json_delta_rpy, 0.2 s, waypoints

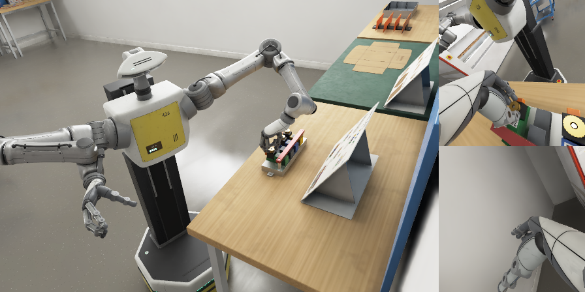R 529 -324 301, 85 42 -31, 48 -86 17, 104, tips 9 -10 133, 25 112 135, 7 113 135, -11 113 131. L 390 382 93, 0 0 -100, 44 90 0, 21, tips 15 -32 134, 26 -70 135, 6 -69 136, -11 -44 71. Base. Camera 1237 -405 935, -70 43 -57, 59 80 -11

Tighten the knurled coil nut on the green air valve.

{"right": {"position": {"x": 0.2, "y": 0.0, "z": -0.1}}, "left": {"position": {"x": 0.1, "y": 0.1, "z": -0.2}, "grip": 0.05, "thumb": {"thumb_x": 1.0, "thumb_y": -10.0, "thumb_z": -2.8}, "index": {"index_x": 0.0, "index_y": 5.0, "index_z": 0.0}, "middle": {"middle_x": 0.0, "middle_y": 6.6, "middle_z": -2.8}, "ring": {"ring_x": 0.0, "ring_y": -0.1, "ring_z": -0.3}}}
